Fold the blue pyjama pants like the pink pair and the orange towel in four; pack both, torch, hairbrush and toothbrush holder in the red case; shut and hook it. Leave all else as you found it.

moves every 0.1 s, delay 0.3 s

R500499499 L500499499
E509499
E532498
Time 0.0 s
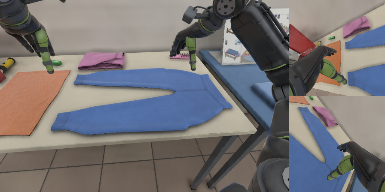C541 R537559366501600500454501589096t515488623i521606624m504606625r487607622l472604602e601556316 L431547344501600500546500411096t515512623i521394624m504394625r487393622l472396602e401530265 E473541

R499498498 L499499498 E565496
E599494
E624493
E637492
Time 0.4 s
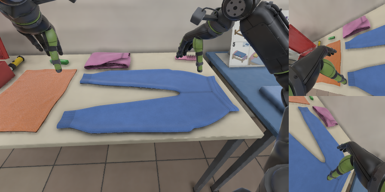C541 R542559365501600499458501591096t515488623i521606624m504606625r487607622l472604602e604556312 L436547347501600500542500409096t515512623i521394624m504394625r487393622l472396602e403530269 E475541

E636492
E621493
E592494
E556497
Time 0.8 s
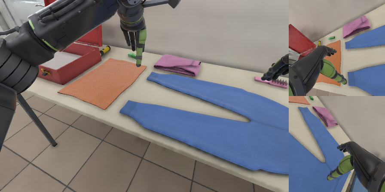C539 R608560323500600499512501599096t515488623i521606624m504606625r487607622l472604602e633557245 L508548364500600500489500401096t515512623i521394624m504394625r487393622l472396602e439531314 E507539

hold
hold
hold
hold
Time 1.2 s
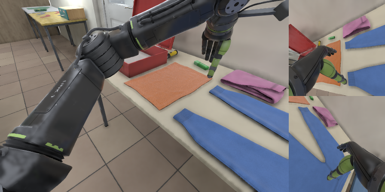C538 R635560278500600499547501588096t515488623i521606624m504606625r487607622l472604602e631557197 L557548352500600499454500411096t515512623i521394624m504394625r487393622l472396602e475532330 E528538

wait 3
R499496500 L499496500
R499491500e500492500 L499491500e501492500
R499485500e500485499 L498485499e500486500
R499480499e500481499 L498480499e500481500
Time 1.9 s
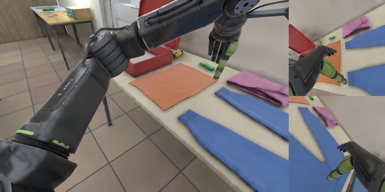C538 R637560273500600499550501587096t515488623i521606624m504606625r487607622l472604602e630557192 L561548350500600499451500413096t515512623i521394624m504394625r487393622l472396602e479532331 E530538

R498477499e500480501 L498477500e501479499
R498473500e500479503 L499473500e502477499
R499474500e500479502 L499475500e502478499
R499477500e500479500 L499478500e501479500
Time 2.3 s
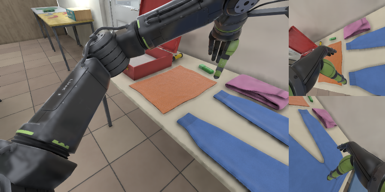C538 R637560273500600499550501587096t515488623i521606624m504606625r487607622l472604602e630558192 L561547350500600499451500413096t515512623i521394624m504394625r487393622l472396602e479532331 E530538

R499477499e500479500 L498478499e500478500
R498477499e500479500 L498477499e500478500
R498477500e500478499 L498477500e501478500
R498477500e500477499 L499477500e501479500
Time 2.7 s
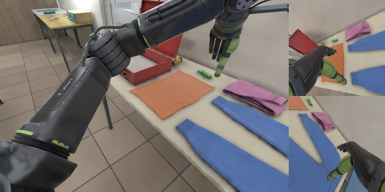C538 R637558273500600499550501587096t515488623i521606624m504606625r487607622l472604602e630558193 L561547350500600499451500413096t515512623i521394624m504394625r487393622l472396602e479532331 E530538

R499477500e500478499 L499478500e501478500
R499476499e500478500 L498476499e501477500
R499476499e500478499 L498476499e500477500
R498476500e500477500 L498476499e500477500
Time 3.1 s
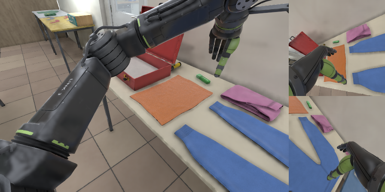C538 R637559273500600499550501587096t515488623i521606624m504606625r487607622l472604602e630558193 L561546350500600499451500413096t515512623i521394624m504394625r487393622l472396602e479532331 E530538

R498477500e500477500 L498477500e501478500
R498476500e500478500 L498476500e501478500
R498475499e500478500 L499476500e501477499
R498477499e500479500 L499478499e501479500
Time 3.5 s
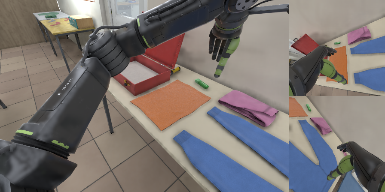C538 R637559273500600499550501587096t515488623i521606624m504606625r487607622l472604602e630558193 L561547350500600499451500413096t515512623i521394624m504394625r487393622l472396602e479532331 E530538

R499480499e500479498 L498481499e500481501
R499484500e499480496 L498484499e499482501
R498488500e500486497 L498488500e500487501
hold
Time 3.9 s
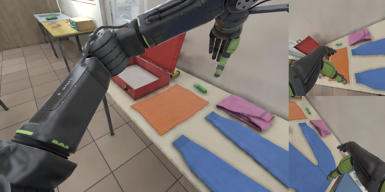C538 R637559273500600499550501587096t515488623i521606624m504606625r487607622l472604602e630558193 L561547350500600499451500413096t515512623i521394624m504394625r487393622l472396602e479532331 E530538

hold
hold
hold
hold
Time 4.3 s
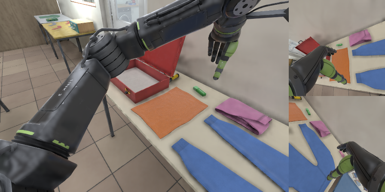C538 R637561273500600499550501587096t515488623i521606624m504606625r487607622l472604602e629557191 L561549350500600499451500413096t515512623i521394624m504394625r487393622l472396602e478532331 E530538

hold
B503499493
B508496479
B515492462
B520489448
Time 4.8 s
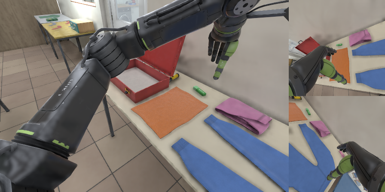C538 R637560273500600499550501587096t515488623i521606624m504606625r487607622l472604602e629557192 L561548350500600499451500413096t515512623i521394624m504394625r487393622l472396602e478532331 E530538

B524486438
B526485433
L499498498 B525485433
B523487438
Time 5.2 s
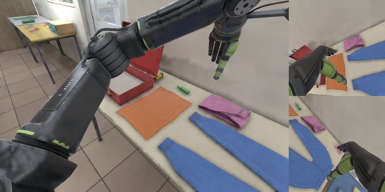C538 R638560273500600499550501587096t515488623i521606624m504606625r487607622l472604602e631558192 L562548350501600499451500413096t515512623i521394624m504394625r487393622l472396602e480532331 E530538

B519489448
B514492461
B508495478
hold
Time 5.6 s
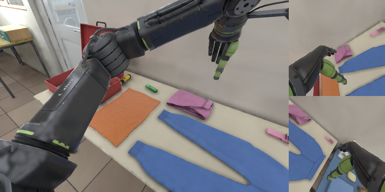C538 R637561273499600499550501587096t515488623i521606624m504606625r487607622l472604602e628557193 L561549349500600499451499413096t515512623i521394624m504394625r487393622l472396602e474532330 E530538

hold
hold
hold
hold
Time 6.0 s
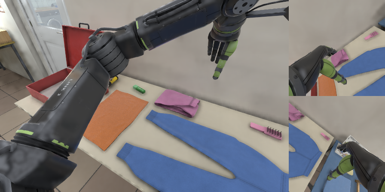C538 R636560273500600499550501587096t515488623i521606624m504606625r487607622l472604602e629557191 L560548350500600500451500413096t515512623i521394624m504394625r487393622l472396602e477532331 E530538

L500500500 E498500
E483505
E455515
L497498499 E424525
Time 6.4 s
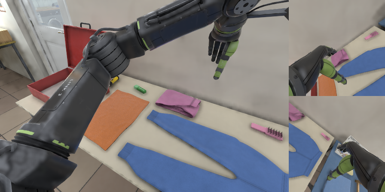C538 R637560273500600499550501587096t515488623i521606624m504606625r487607622l472604602e630557192 L561548350500600499451500413096t515512623i521394624m504394625r487393622l472396602e478532331 E530538

E404532
E403532
E425525
hold
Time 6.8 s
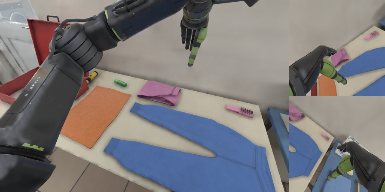C542 R625559300500600499531501595096t515488623i521606624m504606625r487607622l472604602e634556219 L534547360500600500469500405096t515512623i521394624m504394625r487393622l472396602e457530325 E518542

hold
R498498498
hold
hold
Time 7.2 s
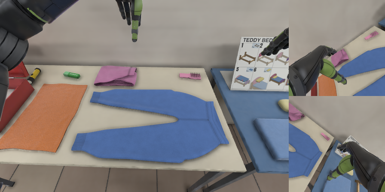C547 R597557335500600499501501600096t515488623i521606624m504606625r487607622l472604602e630554261 L493545365500600500499500400096t515512623i521394624m504394625r487393622l472396602e430528308 E501548

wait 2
R495503506t500510501i500490501m500489500r500489500l500492504 L491506501t500490501i500510501m500511500r500511500l500508504
R490508514t500512501i500488501m500488500r500488500l500491505 L483514503t500489501i500512501m500512500r500512500l500509505
R483515522t500514501i500487500m500488500r500489500 L473523507t500486501i500513500m500512500r500512500
R480520527t500512500i500489500m500488500r500488500l501493503 L467529509t500488500i500511500m500512500r500512500l501507503
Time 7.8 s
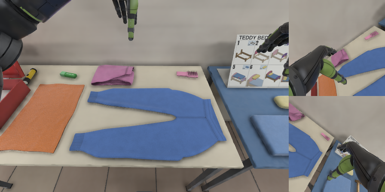C548 R596556336500600499500501600096t515488623i521606624m504606625r487607622l472604602e630554262 L491544365500600500501500400096t515512623i521394624m504394625r487393622l472396602e429528307 E500548

R480523528t500512500i500488500m500488500r500488500l501491503 L465533509t500488500i500512500m500512500r500512500l501509503
R481524527t500511500i500494500m500488500r500488500l500490502 L467534508t500489500i500506500m500512500r500511500l500510502
R482526525t500504500i500495500m500495500r500495500 L470534508500501500500t500489500i500506500m500502500r500506500l500508501
R483527524501501500500t500503500i500496500m500496500r500497500l500496500 L472535509t500498500m500503500r500504500l500503500e478519491
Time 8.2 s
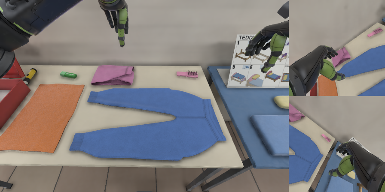C548 R590563345500600499500501600072t515504625i521589625m504591625r488592622l472595607e626557270 L481554368500600500501500400072t515497625i521410625m504409625r488409622l472405607e420535307 E500548

R483528523t500506500i500495500l500497500 L473535509t500490499i500508500m500504500l500503500
R483529522t500502500i500498500 L474535510t502476495i500514498m500510498r500501500
R484531521t500508499i500495499m500497499r500499500 L475537510t500502500i500499500m500501500
R484531520t500498500i500501500m500500499 L477537510
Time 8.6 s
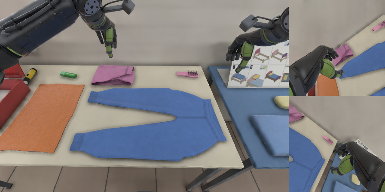C548 R583575357500600499500501600053t515513625i521581625m504581625r488581622l472584609e621562277 L469569372500600500500500400051t515484625i521419625m504418625r488419622l473416609e410544303 E500548

R485532519m500501500 L479537509
R486532518 L481537509i500498500
R487533517 L482538510
R487534516 L484538510501501500500e498515497
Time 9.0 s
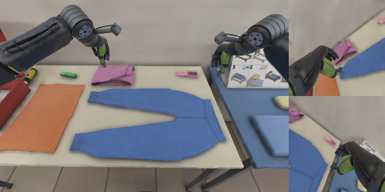C548 R576589367500600499501501600044t515519624i521577625m504578625r488580622l472582609e615568283 L458586377500600499500499400042t516480624i521423625m504422625r488420622l472419610e404553300 E500548

R487535514e487513508 L486539510e501514498
R488535513 L487538510
R489536513 L489539510500500500500
R490538511501501500500 L490540510
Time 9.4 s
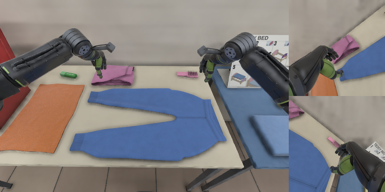C548 R571602374500600499501501600050t515515625i521579625m504579625r488580622l472582609e609574287 L451601381500600500500500400049t515486624i521421625m504421625r488420622l472419609e402560297 E500548

R491537509 L493537509
R493533507 L495532508
R495525504 L497524506
R497517502 L497516503
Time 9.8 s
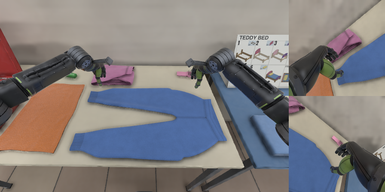C548 R565620381500600499501501600050t515514625i521579625m504579625r488580622l472582609e603580290 L445620387500600500499500400050t515486624i521421625m504421625r488420622l472419609e404567297 E500548

R498507501 L499507501
R499501499
hold
hold
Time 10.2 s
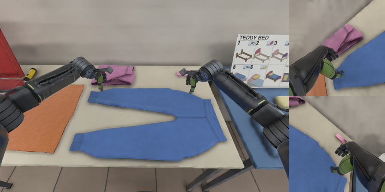C548 R563632383500600500501500600050t515514625i521579625m504579625r488580622l472582609e599585290 L443632390500600500499500400050t515486624i521421625m504421625r488420622l472419609e407573298 E500548

hold
hold
R500498499 L500498498
R500497498 L499497498
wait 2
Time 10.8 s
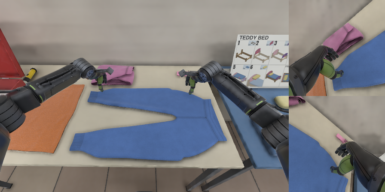C548 R562632383500600500501500600050t515514625i521579625m504579625r488580622l472582609e598585291 L443632390500600500499500400050t515486624i521421625m504421625r488420622l472419609e408573298 E500548

hold
R500503500 L501503499
R500509501 L502509500
R500515503 L502515501
R500518504 L502518502e511505504
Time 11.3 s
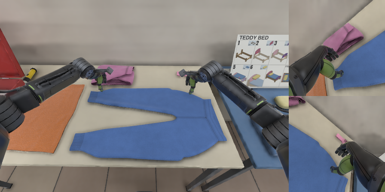C548 R563632383500600500501500600050t515514625i521579625m504579625r488580622l472582609e599585290 L443632390500600500499500400050t515486624i521421625m504421625r488420622l472419609e407573298 E500548

R500518503500499500500 L502518502
R501515502 L501515502
R500511502 L501511501
R500507501 L501506501
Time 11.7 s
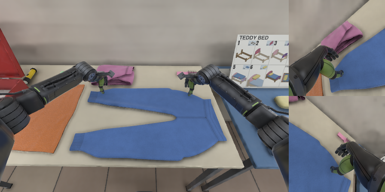C548 R563637384500600500501500600050t515514625i521579625m504579625r488580622l472582609e596587291 L444637391500600500499500400050t515486624i521421625m504421625r488420622l472419609e410575299 E500548

L501503499
R500500499
L500499499
hold
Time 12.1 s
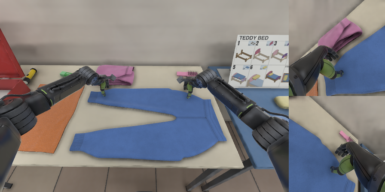C548 R563644386500600500500500600050t515514625i521579625m504579625r488580622l472582609e594589291 L444644392500600500499500400050t515486624i521421625m504421625r488420622l472419609e413577299 E500548

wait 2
R500500499 L500499498
R500501499 L500501498
R500502499 L499502499
R500502499 L500502499
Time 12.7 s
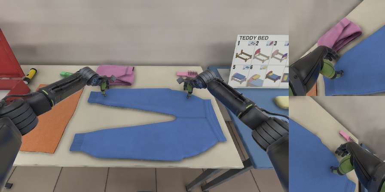C548 R563645386500600500501500600050t515514625i521579625m504579625r488580622l472582609e594589291 L444645392500600500499500400050t515486624i521421625m504421625r488420622l472419609e413578299 E500548

R500502499 L500501499
R500501498 L500501499
R500501498 L500502498
R500502499
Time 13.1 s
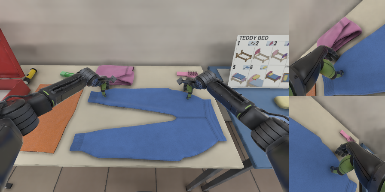C548 R563646386500600500501500600050t515514625i521579625m504579625r488580622l472582609e593589291 L444646392500600500499500400050t515486624i521421625m504421625r488420622l472419609e414578299 E500548

R499502500
R499502499
R500502499 L500502499
hold
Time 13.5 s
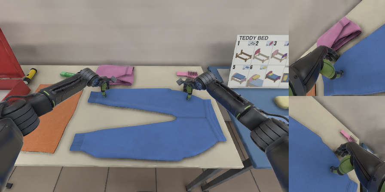C548 R563647386500600500501500600050t515514624i521579625m504579625r488580622l472582609e593590291 L444646392500600500499500400049t515486624i521421625m504421625r488420622l472419609e414579300 E500548

hold
hold
R500502499499500500500 L499502499499500500500
R500503499497500500500 L499503499497500500500
R500504500495500500500t501501500 L499504500495500500500
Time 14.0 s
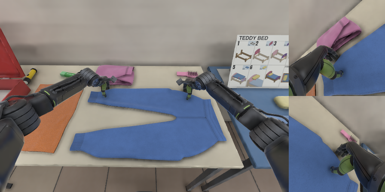C548 R563647386500600500500500600050t514514624i521579625m504579625r488580622l472582609e593590292 L444646393500600500499500400050t515486624i521421625m504421625r488420622l472419609e415579300 E500548

R500504500494500500500 L500504500494500500500
R500503499496500500500 L500503499495500500500m500499500
Rt501501500 Li500499500
hold
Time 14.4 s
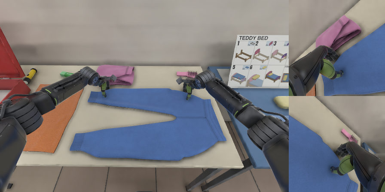C548 R563648387500600495501505600050t514514624i521579625m504579625r488580622l472582609e591589294 L444646393500600495499495400049t515486624i521421625m504421625r488420622l472419609e417578301 E500548

Lm500498500
R500504498t501501500
Li500498501
R500504498498500500500
Lt500499500i501498501m500499501
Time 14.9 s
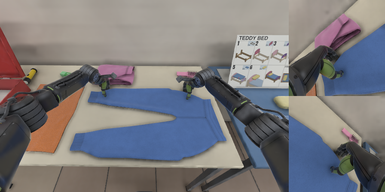C548 R563647387500600493500507600050t515514624i521579625m504579625r488580622l472582609e590588295 L444646393501600492499492400049t515486624i521422625m504422625r488420622l472419609e419578303 E500548

Rm500501501
R500504497t500505500i500495500m500496500r500495500l500496500 Lt500495500i501505500m500505500r500505500l500504500
R500504496m500495500 L500504496t500495500i500505500
R500504495t500505500r500495500l500496500 L500504495t500495500i500506500m500505500r500505500l500504500
R501504494t500505500i500495500m500495500r500495500l500496500 L499504494t500496500i500506500m500505500r500505500l500504500
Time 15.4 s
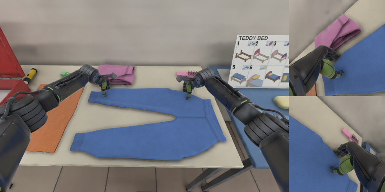C548 R563647387499600492500508600049t515514624i521579625m504579625r488580622l472582609e589588295 L444646393501600492499492400050t515486624i521422626m504420625r488420622l472419609e419578303 E500548

R501503494m500496500r500495500l500496500 L499503494t500496500i500506500m500505500r500505500l500504500
R501503494t500505500i500495500m500496500r500495500l500496500 L499503494t500496500i500506500m500505500r500505500l500504500
R501503495t500505500i500495500m500495500r500495500l500496500 L499503494499500501500t500496500i500506500m500505500r500505500l500504500
R501504495t500505500i500495500r500495500l500495500 L499503494t500496500i500507500m500505500r500505500l500505500
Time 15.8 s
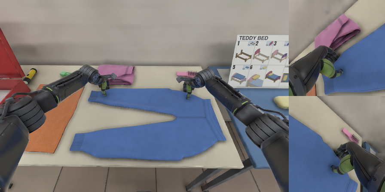C548 R563647386499600492500508600040t515519625i521575625m504573625r488573622l472576609e590588294 L445646392501600492499492400039t515480625i521426626m504427625r488428622l472425609e418578302 E500548

R501503495t500505500i500495500m500495500r500494500l500495500 L499504495t500495500i500507500m500505500r500505500l500505500
R501503495t500506500i500495500m500495500r500494500l500495500 L499504495t500495500i500507500m500505500r500505500l500505500
R500503495t500506500i500495500m500495500r500494500l500494500 L500503494t500495500i500507500m500505500r500505500l500506500
R500504495t500506500i500495500m500495500r500494500l500494500 L499504494t500494500i500507500m500505500r500505500l500506500
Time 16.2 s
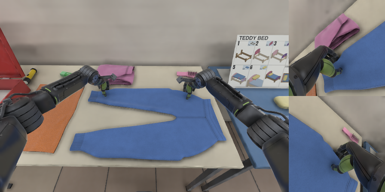C548 R563647385499600492500508600031t515523625i521571625m504567625r488566622l472570609e591589294 L445646391500600492499492400027t515476625i521433626m504433625r488434622l472430610e417578301 E500548

R501503495t500506499i500495500m500495500r500494500l500494500 L499504495t500495500i500507499m500505500r500505500l500506500
R501503496t500507499i500495500m500495500r500494500l501494500 L499503495t500494500i500508499m500505500r500505500l500506500
R501503496i500495500m500495500r500494500l501494500 L500503495t500494500i500507500m500505500r500505500l500506500
R501503496t500505500i500494500m500495500r500494500l500494500 Lt500494500i500506500m500505500r500506500l500506500
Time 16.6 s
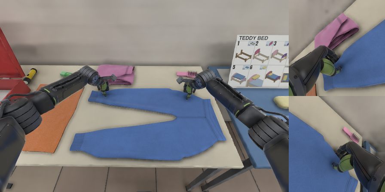C548 R563647384499600492500508600021t515528625i521566625m504562625r488560622l472564609e592589293 L445646390500600492499492400017t515471625i521440626m504439625r488439622l472436610e416578301 E500548

R501503496t500499500i500494500m500495500r500494499l500494500 L499504496t500493499i500508498m500506499r500506500l501506500
R501503496t500499500i500494500m500495500r500495499l500494500 L499504495t500497499i500508497m500506499r500506500l501506500
Ri500493500m500494500l500494500 Li499505498m500506499r500505500l500505499
Ri500493499m500494499 L499503496i499504499m500507499
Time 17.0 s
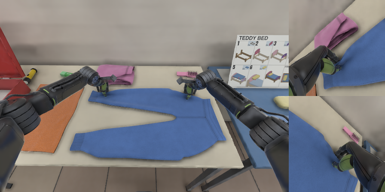C548 R563647383499600491500509600009t515533625i521559626m504555626r488551622l472555610e593589293 L445646389500600492499492400006t515466625i522446627m504445626r488447622l472445610e415578301 E500548

R501504497i500492498m500495499 Lt500496499i499503499m500502499
Rt501511497i500493497m500497498 Lt502479493i499512495m501505496
Rt503527490i499485494m501493496 Lt504463483i498521490m501510494
Rt505541480i498478489m501489493 Lt507453474i497525487m501514493
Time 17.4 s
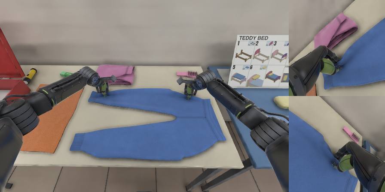C548 R563647382499600491500509600006t515531625i521554626m504550626r488547621l472549610e593589292 L445646388500600491499491400005t515467625i522446626m504448626r487452622l472451609e414578300 E500548

Rt506544477i496477488m501488493
Rm500487493 L499503499
Rt506543476i497475487 Lt507455474m499514492
Rt506543476m500485492 Li497527486
